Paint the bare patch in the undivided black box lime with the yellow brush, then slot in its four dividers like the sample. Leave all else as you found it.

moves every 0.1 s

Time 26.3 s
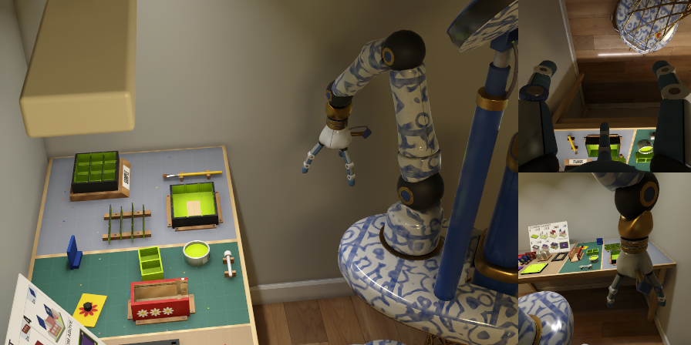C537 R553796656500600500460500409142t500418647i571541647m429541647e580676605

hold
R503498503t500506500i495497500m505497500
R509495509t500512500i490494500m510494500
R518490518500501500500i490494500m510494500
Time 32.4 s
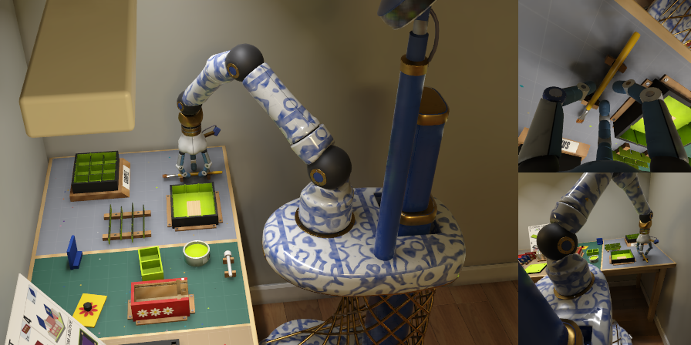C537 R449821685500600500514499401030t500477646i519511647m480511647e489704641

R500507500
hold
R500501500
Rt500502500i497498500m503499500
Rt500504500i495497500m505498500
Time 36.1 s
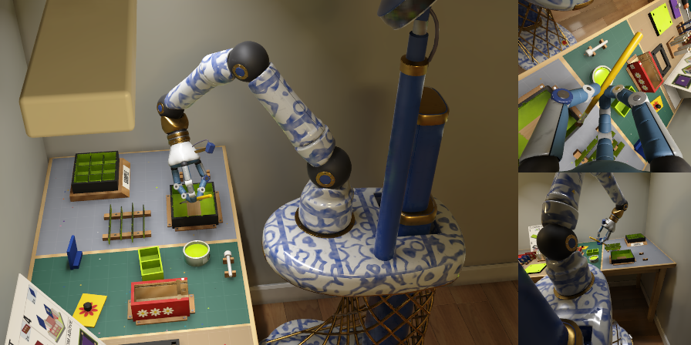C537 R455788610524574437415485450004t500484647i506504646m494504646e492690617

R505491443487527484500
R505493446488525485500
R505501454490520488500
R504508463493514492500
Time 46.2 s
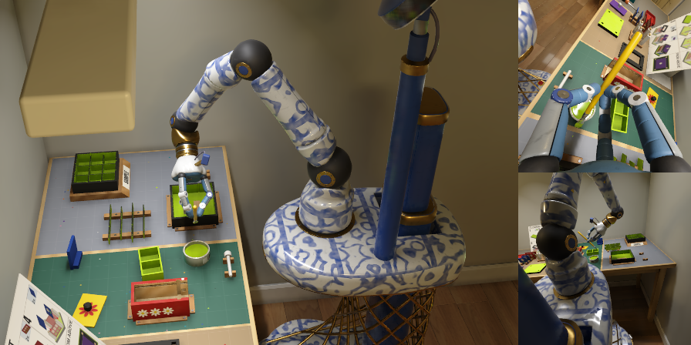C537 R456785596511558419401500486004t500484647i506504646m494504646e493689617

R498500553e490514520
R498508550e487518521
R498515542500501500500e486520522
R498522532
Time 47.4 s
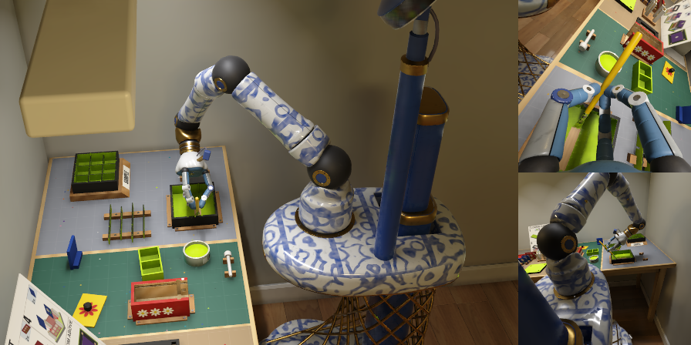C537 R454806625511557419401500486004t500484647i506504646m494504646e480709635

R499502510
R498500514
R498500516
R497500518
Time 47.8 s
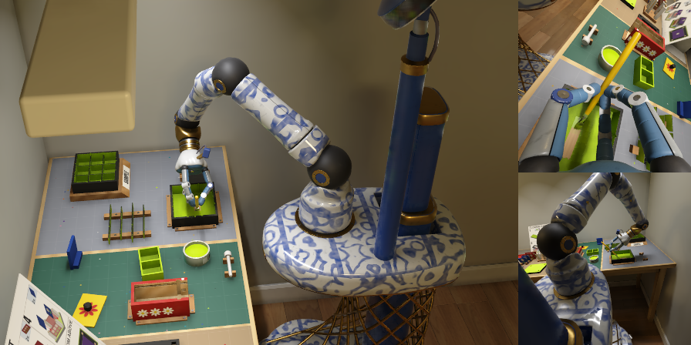C537 R453806631511558419401500486004t500484647i506504646m494504646e480712638

R498500518
R498500517
R498500518
R498500518
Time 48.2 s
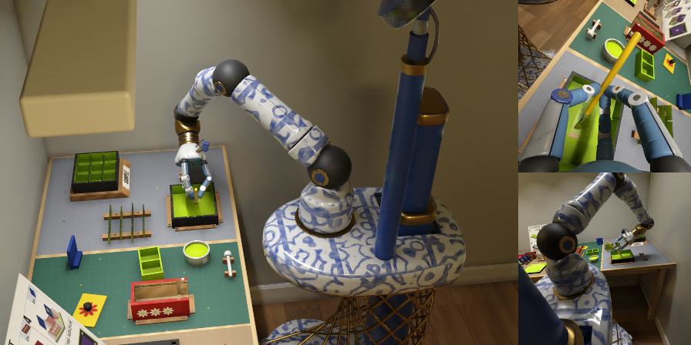C537 R452806639511558419401500486004t500484647i506504646m494504646e480715642

R497499517
R498494512
R499489506e501497498
R499484502e501493496
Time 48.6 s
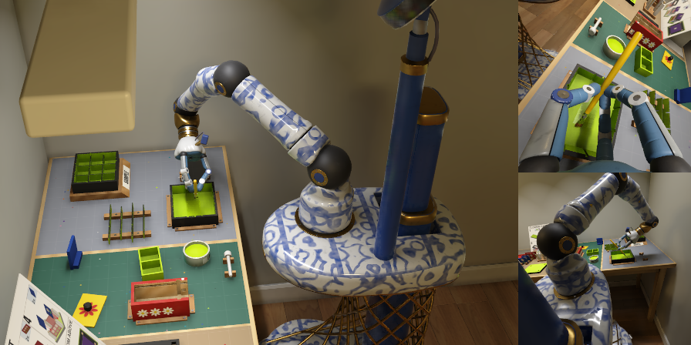C537 R451804644511558419401500486004t500484647i506504646m494504646e481717644

R496482502e503492496
R488479505503497501500e501493494
R480479508508493502500
R469486512513488504500
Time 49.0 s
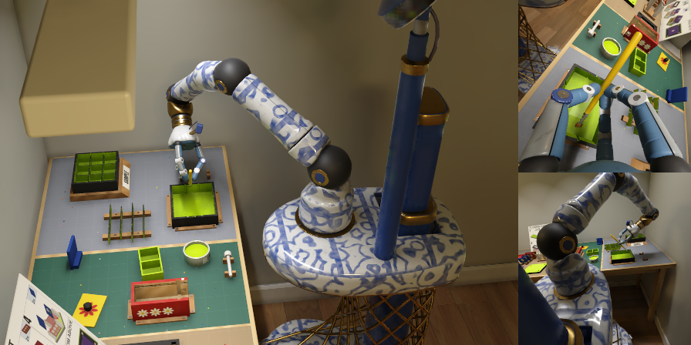C537 R448796646513561422401500483004t500484647i506504646m494504646e481714641

R463495514517484505500
R467500512515486504500
R477500508511490503500
R488500505506495502500
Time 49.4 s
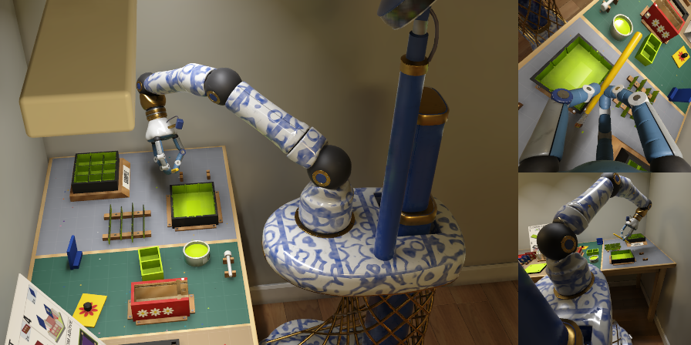C537 R434794652524578442408500462004t500484647i506504646m494504646e475719638

hold
hold
hold
R503502505501495503500
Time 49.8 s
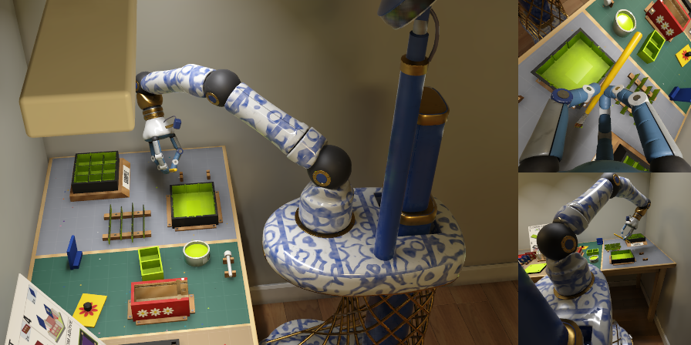C537 R433794653524579443408500461004t500484647i506504646m494504646e475720637

R506504510503488506500
R509507517506480510500
R512509522507474512500
R513509525508471514500
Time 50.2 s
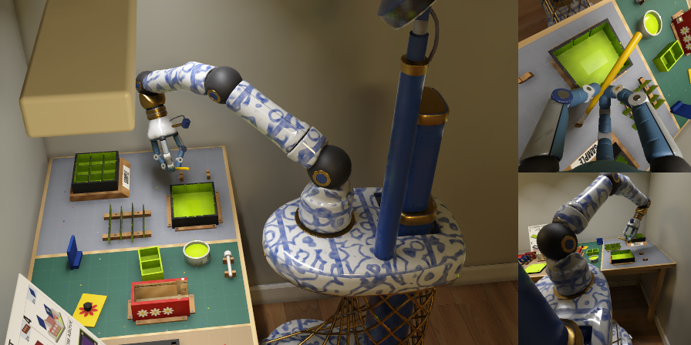C537 R436798660527586456422492437004t500484647i506504646m494504646e476717637

R514509526509470514500
R514509525509469514500
R514510525509469514500e512478492
R514512526509470515500e514478494
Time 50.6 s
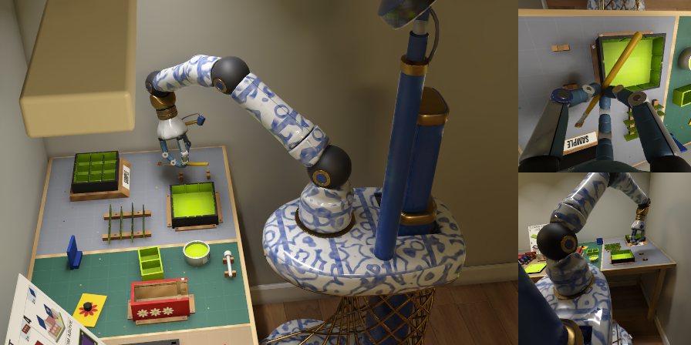C537 R442803672522595479460489409004t500484647i506504646m494504646e481708634

R514515525509470515500
R514520522508471514500
R512524519507474513500
R508526514506481509500
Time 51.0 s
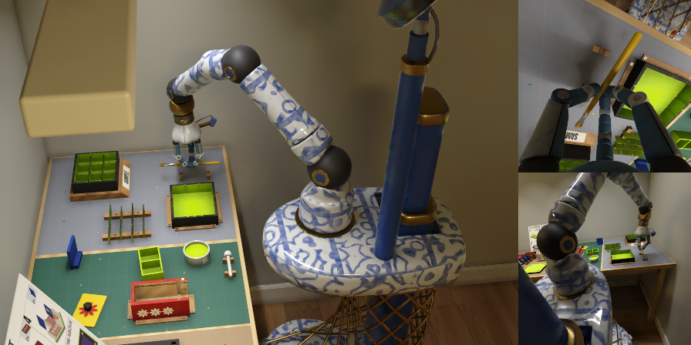C537 R448811682506600496503496400004t500484647i506504646m494504646e488702637

R505525508504489506500
R502522503502495503500
R501517501
R500512500
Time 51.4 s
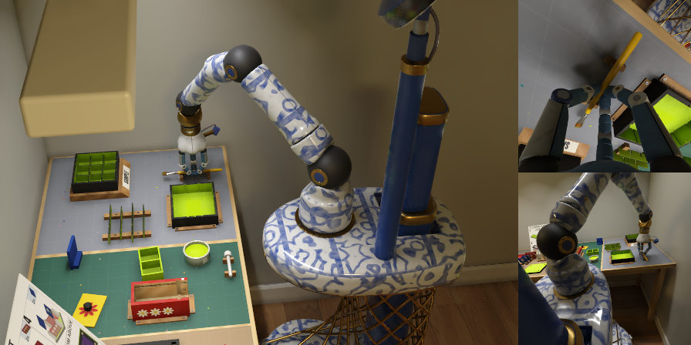C537 R449821684501600500514500401004t500484647i506504646m494504646e488704640

R500507500
Rt500507496i494496495m506496495
R500499499t500500499i505502499m496502499
Rt500495500i512506501m489506501
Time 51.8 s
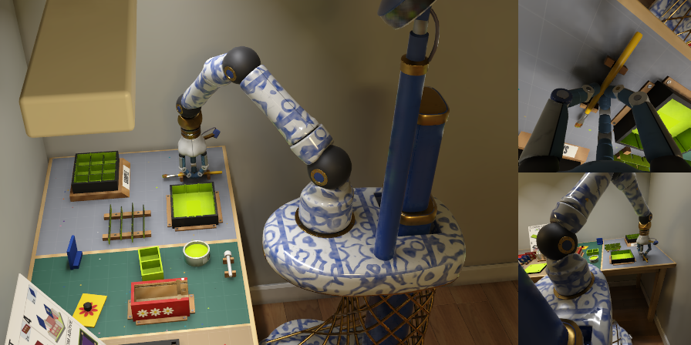C537 R449823684501600500514500401005t500484646i506504645m493504645e487705640

Rt500495500i512506501m488506501
Rt500495500
Rt500498500
R500499500
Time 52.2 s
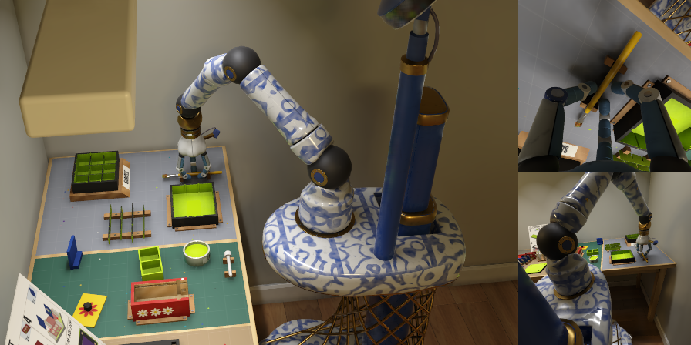C537 R449823684501600500514500401025t500478646i518510646m482510646e487705640

R500496500
R500491500t500501500
R500483500
R499476498500502500500t500503500i498499500m502499500
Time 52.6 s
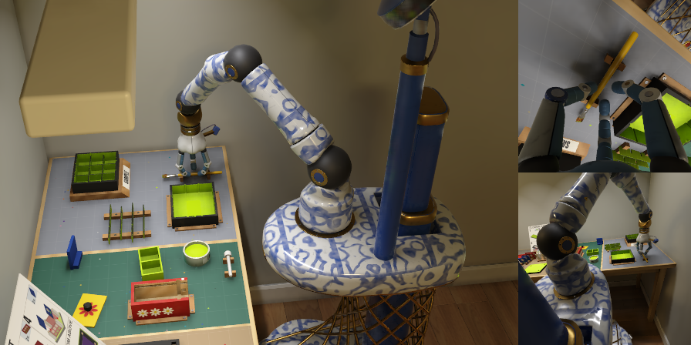C537 R449819684501600500514500401026t500479646i518510646m482510646e488703639

R492476489500510500500t500505500i496498500m504498500
R483481477500519500500t500504500
R474489466500529500500t500502499i497498499m503498499
R468497458500536500500t500506498i492496497m507496497e481502465
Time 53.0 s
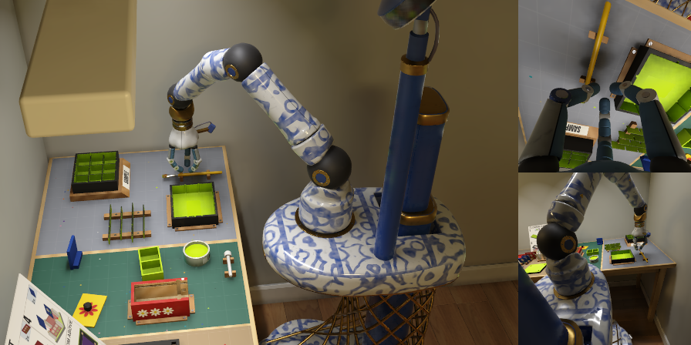C537 R442810675501600500487500401018t500483646i515508646m485509646e487699631

R466500454500539500500t500500501i499500500m501500500
R466500453500540500500t500499501i501501501
R466500454501540500500
R466500453501540500500t500499500i502501501
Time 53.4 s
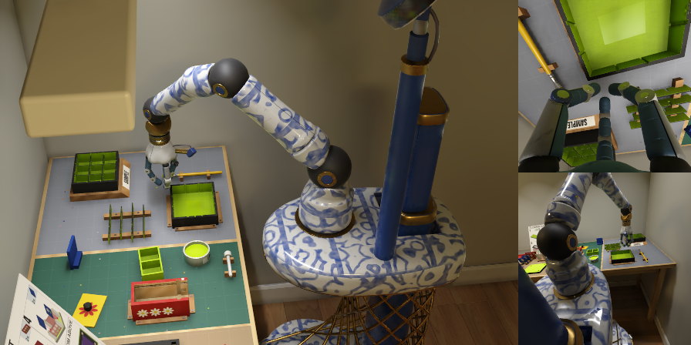C537 R427810655501600500433500425016t500484647i513508646m487508646e479702615

R466500453500540501500
R467500454500539501500
R469503458500533501500
R472506463500526501500
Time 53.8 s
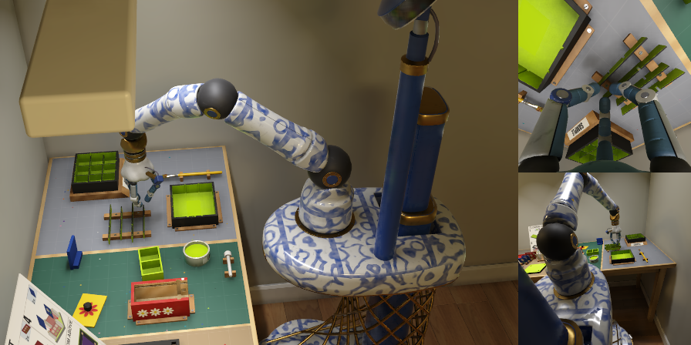C537 R413811635500600500404500472016t500484647i514508647m486508646e473708601

R480507473500516501500
R489507484
R495504493
R499501499500501500500
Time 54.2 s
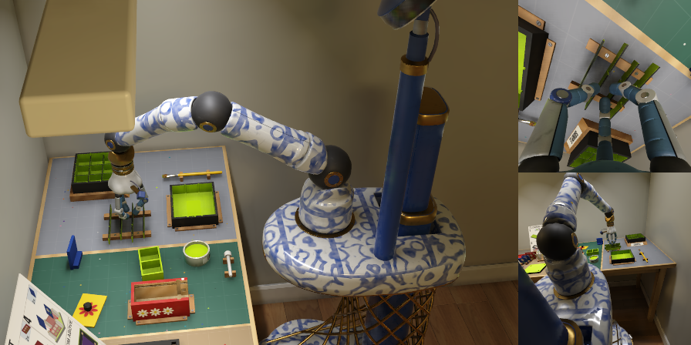C537 R407813627500600500401500485016t500484647i514508647m486508646e471712596

hold
hold
R501505501
R501510501
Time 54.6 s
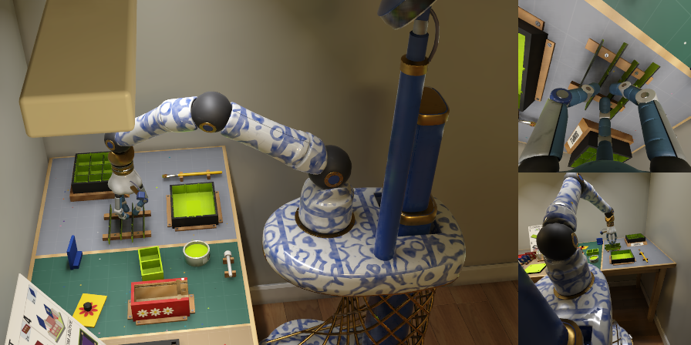C537 R407813627500600500401500487016t500484647i514508647m486508646e470712596

R501513502499500500500e496507499
R501513502
R501511501
R501508500t500503500i498498500m501499501
